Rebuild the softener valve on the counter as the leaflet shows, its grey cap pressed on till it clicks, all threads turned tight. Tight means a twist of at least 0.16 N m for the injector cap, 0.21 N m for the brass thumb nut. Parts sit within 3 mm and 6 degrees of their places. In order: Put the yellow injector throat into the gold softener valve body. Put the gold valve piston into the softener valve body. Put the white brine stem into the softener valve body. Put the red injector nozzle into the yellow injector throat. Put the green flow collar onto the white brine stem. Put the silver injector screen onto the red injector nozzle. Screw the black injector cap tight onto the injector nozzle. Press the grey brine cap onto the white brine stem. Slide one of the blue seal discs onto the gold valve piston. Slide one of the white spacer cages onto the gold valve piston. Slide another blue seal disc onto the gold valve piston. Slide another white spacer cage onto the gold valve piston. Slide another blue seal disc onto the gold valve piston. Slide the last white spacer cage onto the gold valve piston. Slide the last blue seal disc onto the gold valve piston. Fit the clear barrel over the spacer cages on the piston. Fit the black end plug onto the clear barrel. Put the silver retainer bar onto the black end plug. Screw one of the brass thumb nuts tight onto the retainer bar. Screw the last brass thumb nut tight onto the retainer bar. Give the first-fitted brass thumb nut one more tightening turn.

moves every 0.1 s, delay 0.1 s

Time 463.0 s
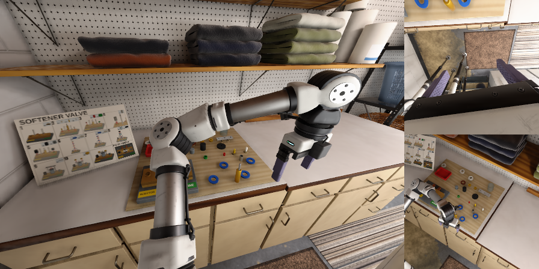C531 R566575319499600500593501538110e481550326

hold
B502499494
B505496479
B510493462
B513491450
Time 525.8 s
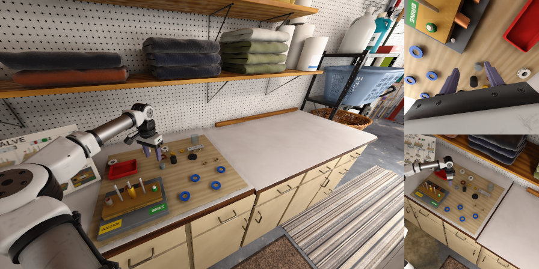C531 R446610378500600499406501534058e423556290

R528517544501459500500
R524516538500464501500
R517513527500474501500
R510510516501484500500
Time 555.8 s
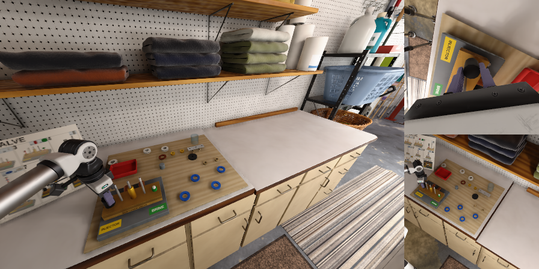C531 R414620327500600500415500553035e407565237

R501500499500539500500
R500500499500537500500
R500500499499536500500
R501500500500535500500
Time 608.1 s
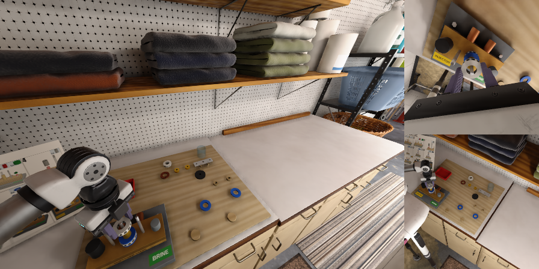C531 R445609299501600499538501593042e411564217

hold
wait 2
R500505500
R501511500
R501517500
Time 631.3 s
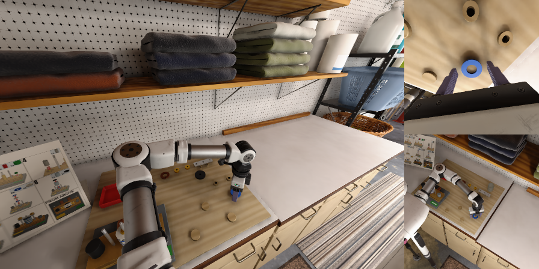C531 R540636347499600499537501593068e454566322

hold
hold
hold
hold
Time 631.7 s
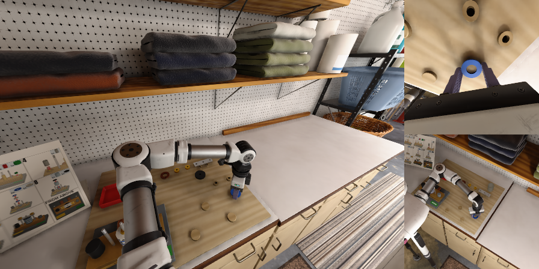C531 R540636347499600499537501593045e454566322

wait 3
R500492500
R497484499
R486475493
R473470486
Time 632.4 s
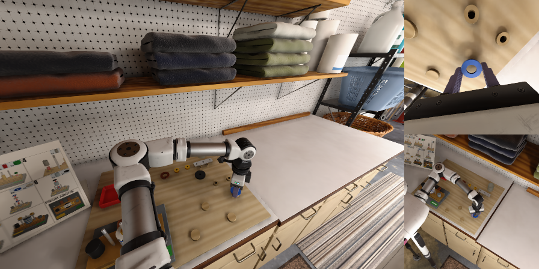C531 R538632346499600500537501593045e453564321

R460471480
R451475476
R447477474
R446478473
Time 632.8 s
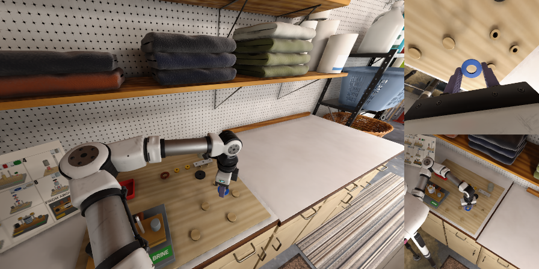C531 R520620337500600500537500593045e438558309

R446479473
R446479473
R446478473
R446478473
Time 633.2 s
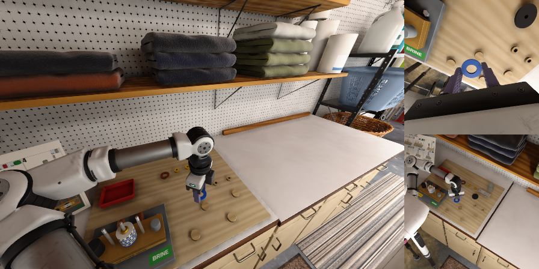C531 R494609324500600500537500593045e416557279

R446479473
R446479473
R445481473e489501430
R444484472e497493424
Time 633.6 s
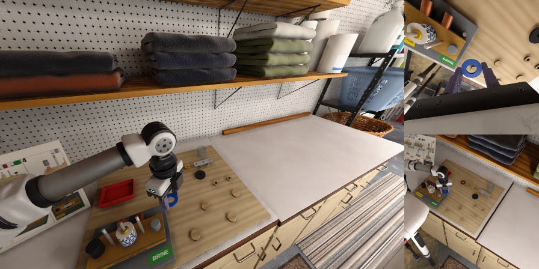C531 R474601314500600500538500593045e409561258

R444489472e503496427
R447495474e509496433
R457504479e509501449
R469512485e504511468
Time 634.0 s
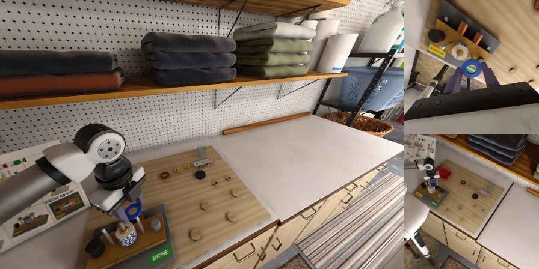C531 R449598302500600499537501593045e411560223

R483521492e500515483
R494526497
R499524500
R500518500
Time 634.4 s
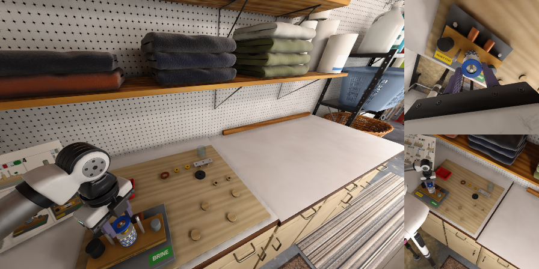C531 R445607299500600499537501593045e410564218

R500510500
hold
hold
R500500500
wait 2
R500505500
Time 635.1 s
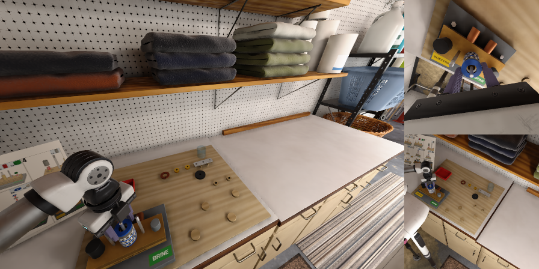C531 R445610299500600499537501593045e410567218

R500510500
hold
R500502500
hold
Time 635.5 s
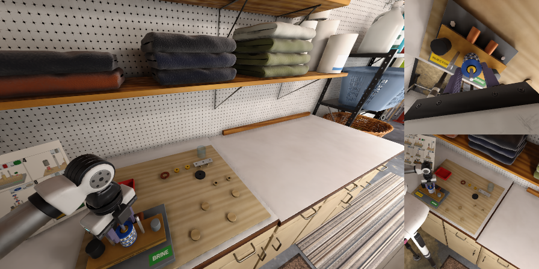C531 R445613299500600499537501593045e410568218

hold
R500501500500500500510
R500501500500500500509
hold
hold
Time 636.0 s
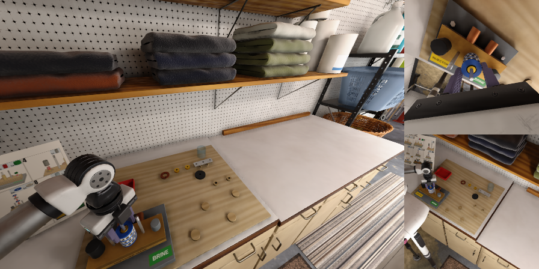C531 R445613300500600499537501593046e410568218

R500500500
hold
hold
hold
R500493500
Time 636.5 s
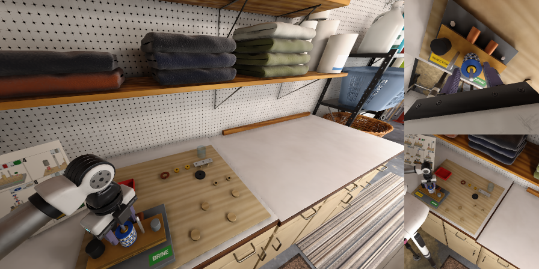C531 R445613299500600499537501593054e410568218

R500484500
R500471500
R499461500e508472498
R501460503e511463496
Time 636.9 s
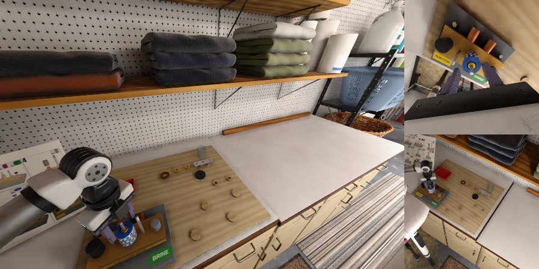C531 R445604299500600499537501593054e411561218

R504465508500500499524e509468506
R511475524e502475526
R519486540500500500500e499477545
R524497551e496485559
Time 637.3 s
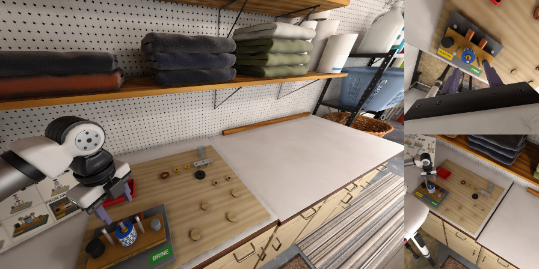C531 R447591304501600499538501593056e413552223

R526505554e494499567
R525520550501500500500e495508561
R522533545
R521537544e501515551
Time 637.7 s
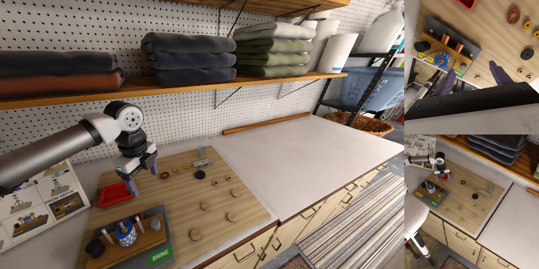C531 R458594326500600499537501593078e412549249

R522534545e501526555
R524524549e508521557
R526513553
R528506556
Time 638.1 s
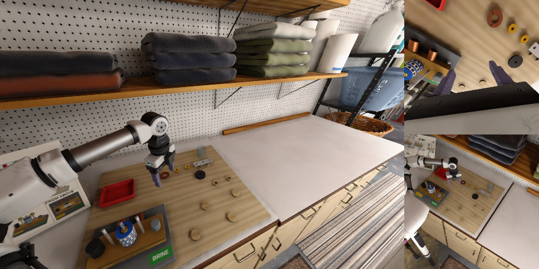C531 R467607346500600499537501593078e414556273

R528503556
R527502556
R526502556
R527503556
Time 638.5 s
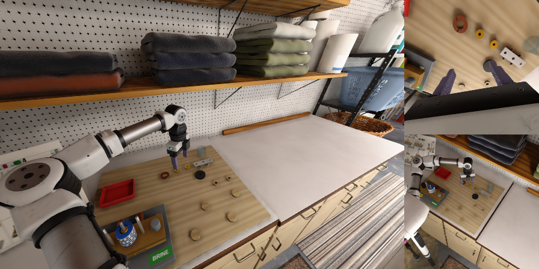C531 R479608370500600499537501593078e427557296

R527503556
R526503557
R526503556e555506537
R524505551e558507534
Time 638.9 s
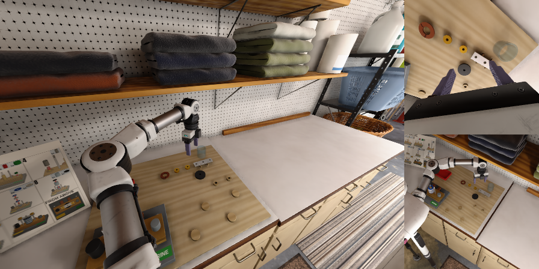C531 R491608394501600499537500593078e446561316

R521506545
R515508533
R508508520
R502505509
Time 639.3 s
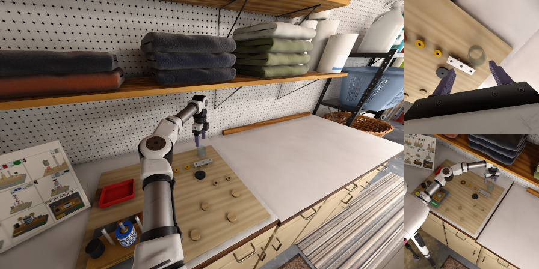C531 R501610412501600500538500593078e470564328

hold
hold
R500501500
hold
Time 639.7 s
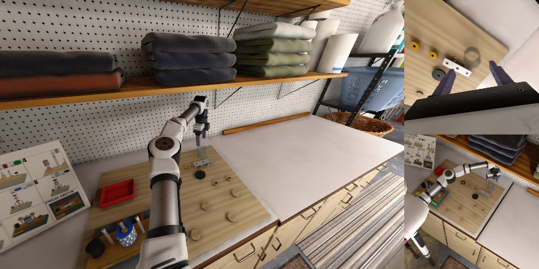C531 R502611415501600500538499593078e474565329

hold
hold
R500508501
R501516502
R501526501
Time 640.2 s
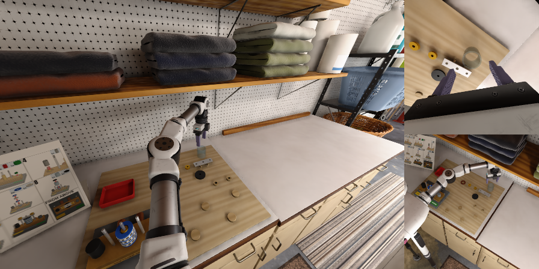C531 R502612415501600501538499593078e473566330

R501532500
R500529500
R500520500
R501510500
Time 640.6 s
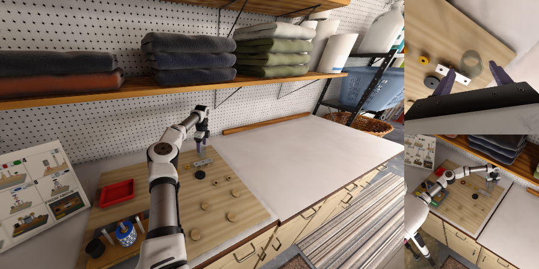C531 R502624415501600500537499593078e471572330

hold
R500500500
hold
R500500500500500500463
hold
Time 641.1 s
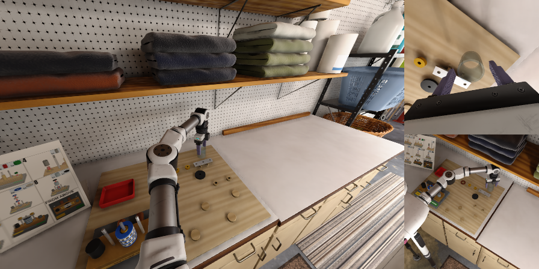C531 R502627415501600501537499593078e471573330

hold
hold
hold
hold
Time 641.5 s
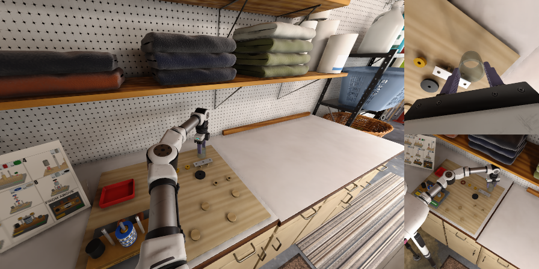C531 R502627415501600501537499593055e471573330

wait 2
R500492500
R499484498
R496477492
R491475483
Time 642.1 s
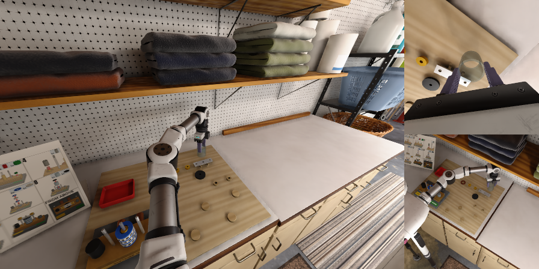C531 R502624415501600501537499593055e471571330

R485480469
R478488456
R474492447
R472492443
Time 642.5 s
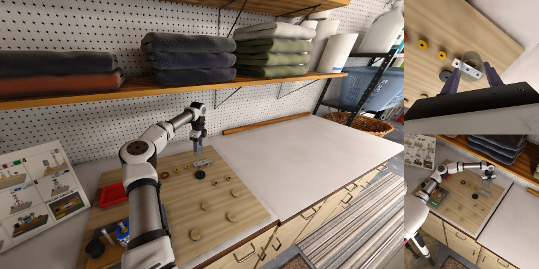C531 R496616403500600501537499593055e454564322

R472492441
R473493441
R472493442
R472492442e465488449
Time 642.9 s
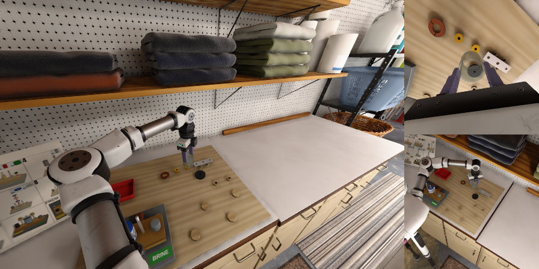C531 R484613378500600501537499593055e432559303

R472493442e469490446
R472492442e472493444
R472489443e476495442
R472484444e481495440
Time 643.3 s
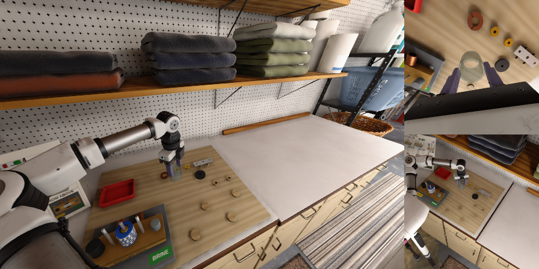C531 R471610353500600501537499593055e417554279

R473477446
R475469449
R477463452
R477462454
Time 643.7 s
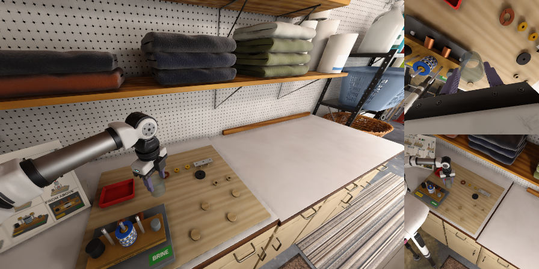C531 R460600330500600501537500593055e411552254

R476468451
R475478450
R478494457
R484508467e506508459
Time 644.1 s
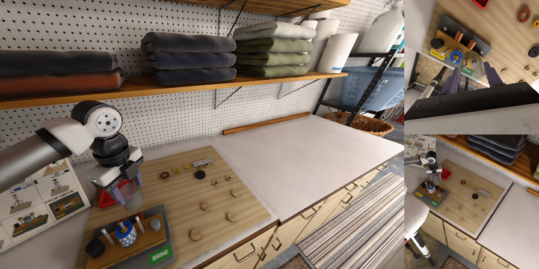C531 R450587309500600500538500593055e411553230

R491520481e509498469
R496526492499500500500e504502484
R499524499e499507495
R500519501
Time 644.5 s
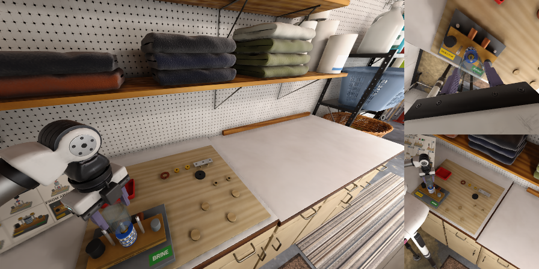C531 R445595300500600499537501593055e413556217

R500510500
hold
hold
hold
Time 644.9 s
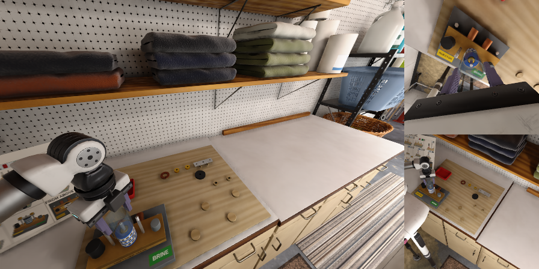C531 R445599300500600499537501593055e413558217

hold
R501501500
R501503500
R501504500
R501505500
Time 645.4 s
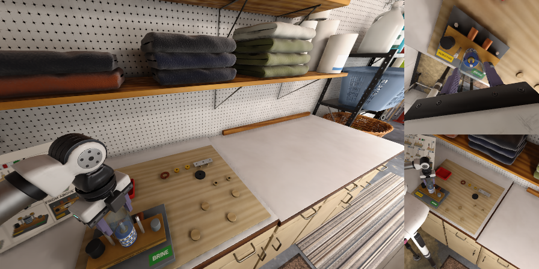C531 R445600300500600499537501593055e413558217

R500506500
R500506500
R500505500
R500505500
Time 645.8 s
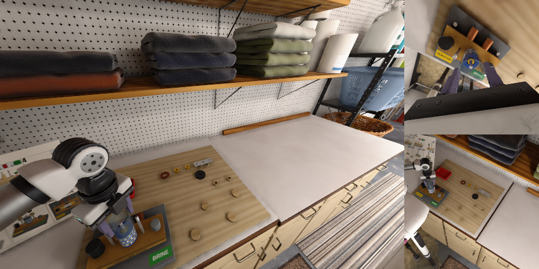C531 R445603300500600499537501593055e412559217

R500506499
R500506499
R500505500
R499505500
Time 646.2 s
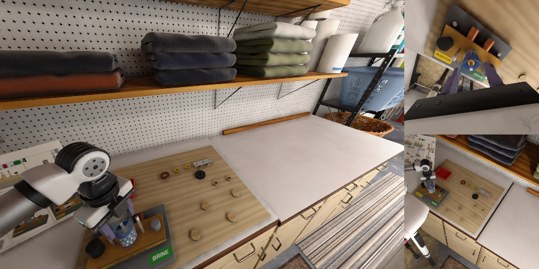C531 R445605299500600499537501593055e412561217

R499506500
R500506500
R500505500
R500505500
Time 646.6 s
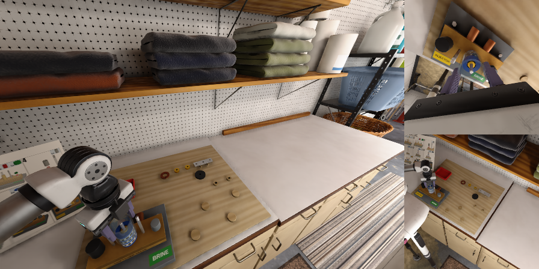C531 R445608299500600499537501593055e412562216

R500506500
R500506500
R500505500
R500505500
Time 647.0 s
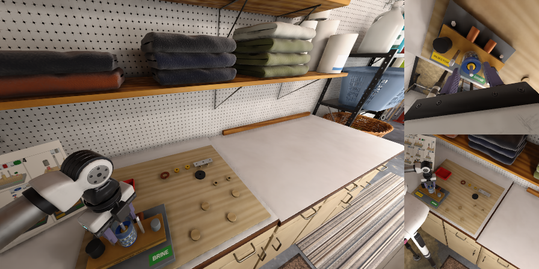C531 R445611299500600499537501593055e411563216

R500506500
R500506500
R500505500
R500505500
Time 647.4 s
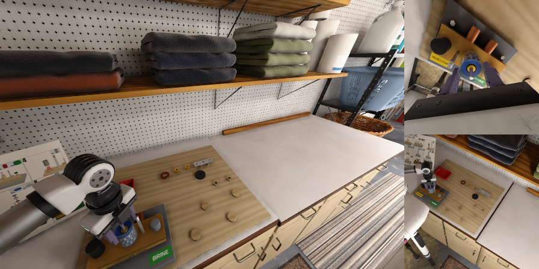C531 R445613299500600499537501593055e411564216

R500505500
R500505500
R500504500
hold
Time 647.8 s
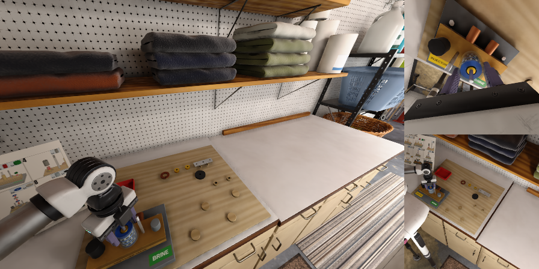C531 R445615299500600499537501593055e411565216

hold
R500500500
hold
hold
hold
R500500500500500500510
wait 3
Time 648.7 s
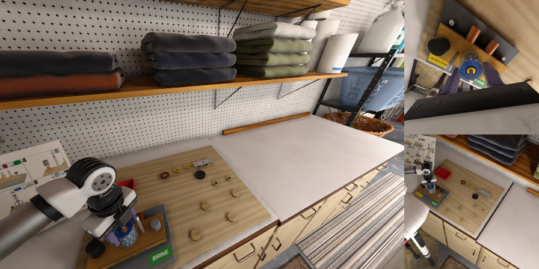C531 R445615299500600499537501593055e411565216

hold
hold
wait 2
R500494500
R500486500
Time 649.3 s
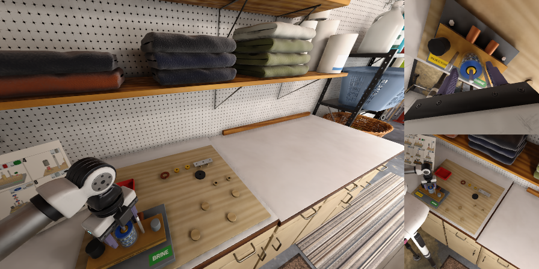C531 R445614299500600499537501593065e411565216

R500473500
R500464502500500500514
R507467510
R515476521500501500500
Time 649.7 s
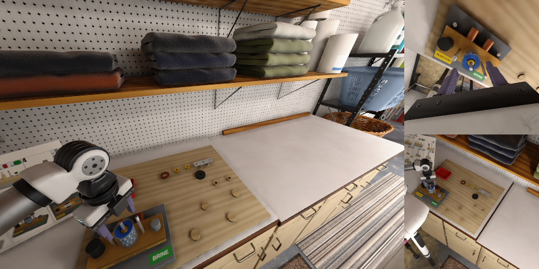C531 R445602300500600499537501593065e412561217

R524487534500503500500
R532497544500503500500e499478557
R535507548500503500500e499488565
R535514549500503500500e497506570
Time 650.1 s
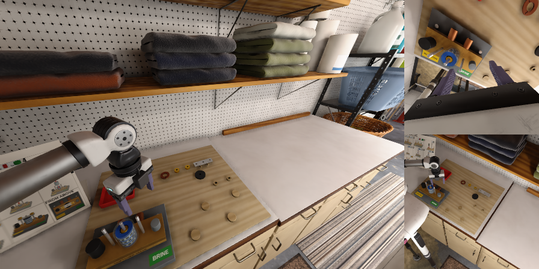C531 R457598316500600499541501591079e411552235

R534521548500503499500e501511567
R533525546501503499500
R533527545501503500500
R533528544501503500500
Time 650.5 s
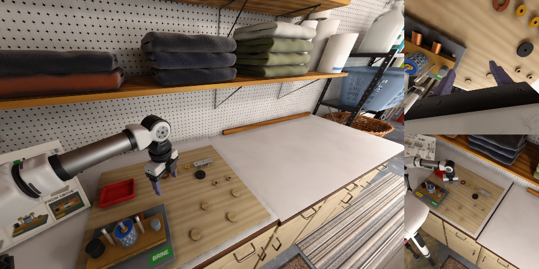C531 R472607336500600499545501589079e412553264

R532529545501503500500
R532528545501503500500
R532528544501503500500
R532528544501503500500
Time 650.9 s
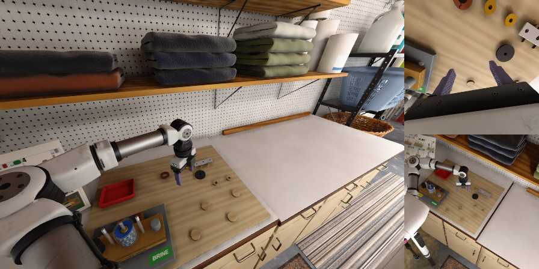C531 R486618355500600499549501587079e421557288

R529527541501503500500
R526524536501503500500
R518517526
R511511516501501500500
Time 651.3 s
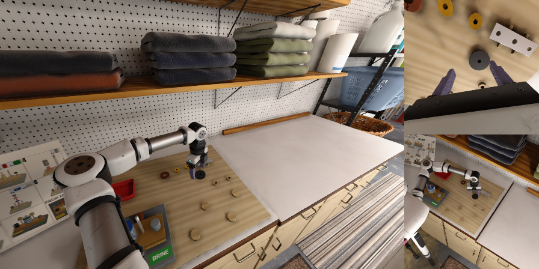C531 R498629371500600499552501585079e433564306

R504506508
R501502503
hold
hold
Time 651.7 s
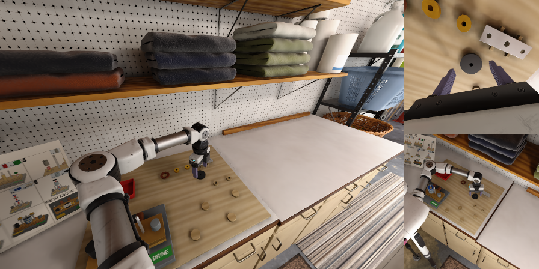C531 R500631374500600500553500585079e436566310

hold
R499506500
R500512500
R500515500
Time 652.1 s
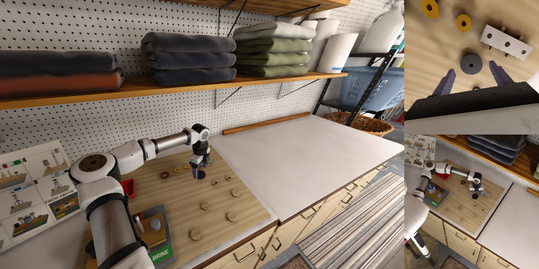C531 R500632375500600500553500585079e436566310

R500514500
R500509500
hold
hold
